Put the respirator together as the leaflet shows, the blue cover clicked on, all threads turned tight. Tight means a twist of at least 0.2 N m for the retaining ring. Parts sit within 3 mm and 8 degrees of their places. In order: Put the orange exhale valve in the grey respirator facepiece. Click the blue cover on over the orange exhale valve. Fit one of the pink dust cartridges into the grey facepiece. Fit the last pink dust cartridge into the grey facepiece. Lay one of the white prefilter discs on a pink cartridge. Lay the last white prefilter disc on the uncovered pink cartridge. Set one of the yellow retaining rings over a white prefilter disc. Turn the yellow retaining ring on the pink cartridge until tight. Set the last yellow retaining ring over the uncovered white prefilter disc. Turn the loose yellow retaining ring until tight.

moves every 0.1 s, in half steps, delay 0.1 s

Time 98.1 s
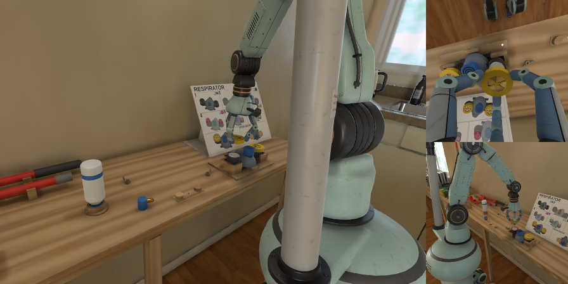C522 R525577450500600500400500500051t500466646i529517646m471517646e546450396

R500552502
R500550502
R500536500
R500524500
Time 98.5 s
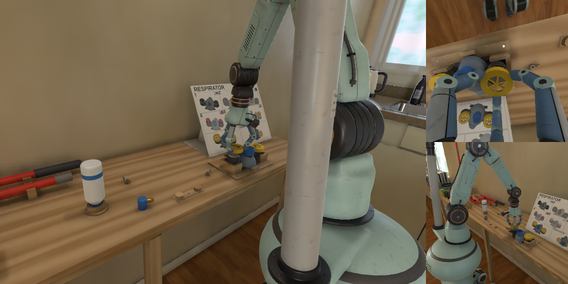C522 R525587450500600500400500500051t500466646i529517646m471517646e543454403

R500518500
R500516500500506500500
R500508498500538500500
R502506500500574500500
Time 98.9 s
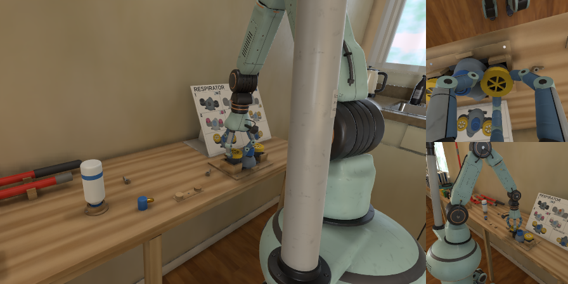C522 R525591450500600500400500502051t500466646i529516645m471516646e542456406

R502506500500590498500t500520493i475487489m524486489
R500504500500592498500t500521493i474486488m526485488
R500500500500594500500i473486488
R500500500500588500500
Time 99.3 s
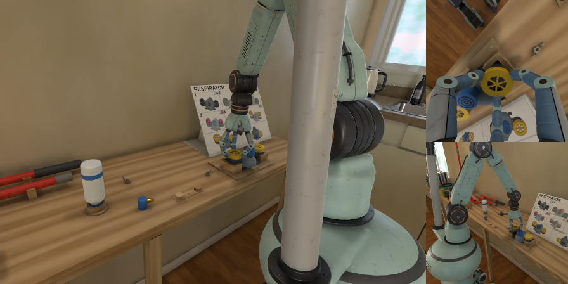C522 R525592450500600500419500558051t500466646i529516646m471517646e541456407

R500502500500556500500
R500500500500520500500
R500500500
hold
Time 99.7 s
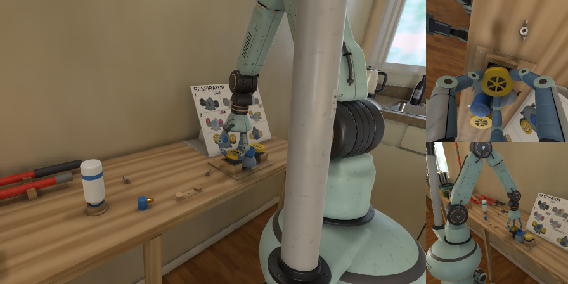C522 R525592450500600500450500587051t500466646i529516646m471517646e541456407

Rt500515495i480490492m520489492
Rt500505499i493496498m507496498
R500498500t500499500i501500500m499500500
Rt500497500i503501500m497501500
R500492500t500495500i504502500m496502500
R500472502t500490500i508505500m491505500
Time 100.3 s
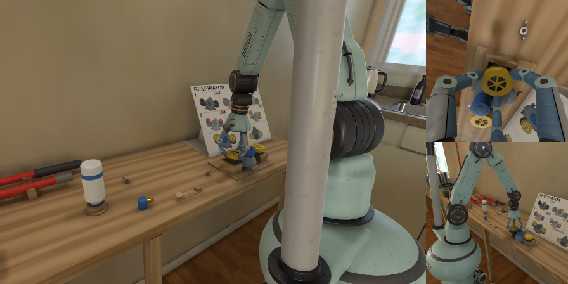C522 R525592450500600500450500587055t500464646i531517646m469518646e541456407

R500456502t500492500
R500468500i505504501m495503501
hold
Rt500500501
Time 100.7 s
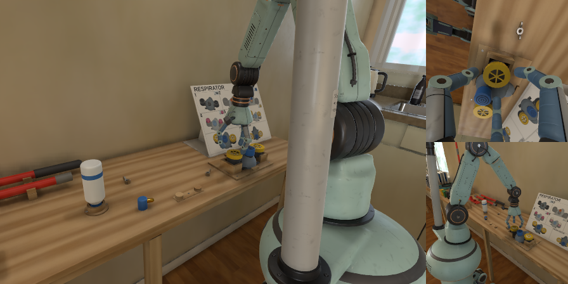C522 R525585450500600500450500587073t500455646i538521646m461522646e544453402

hold
R500500500500492500500t500505501i495497500m505497500
R500498500500452500500t500512500i489494500m511494500
R500500500500410500500t500512500
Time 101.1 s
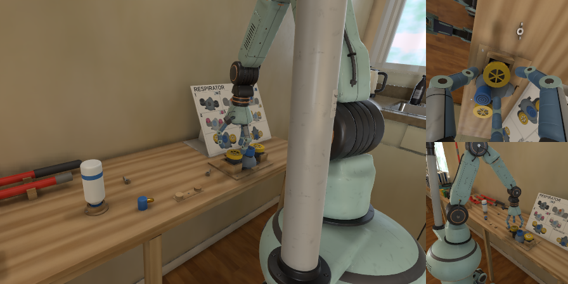C522 R525585450500600500448500585072t500456647i538522647m462522647e544453402

R500500500500390500500t500513500i489494500m511494500
R500500500500384502500t500513500i489494500m511494500
R500500500500384502500t500512500i489494500m511494500
R500500500500386500500t500506498i493496498m507496498
